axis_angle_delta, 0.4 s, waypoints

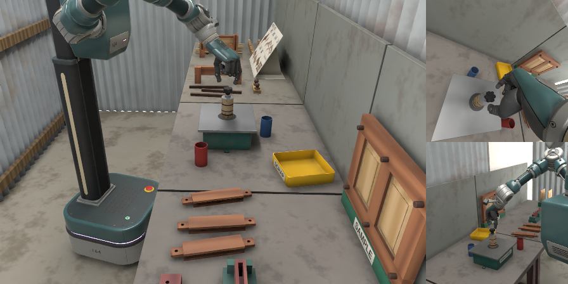R 541 -32 225, 0 0 -100, 99 -13 0, 28, tips 15 17 125, 15 76 126, 6 44 75, -10 40 66, -21 39 60. Base. Camera 827 -1179 634, -24 84 -48, 96 29 1

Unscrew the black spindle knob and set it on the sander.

position: 0.1 0.0 -0.2; rotation: 0.00 0.00 -1.00 51.0; gripper: 2.8; thumb: 0.0 0.0 0.0; index: 0.0 0.0 0.0; middle: 0.0 0.0 0.0; ring: 0.0 0.0 0.0; little: 0.0 0.0 0.0
base: 0.0 0.0 0.0
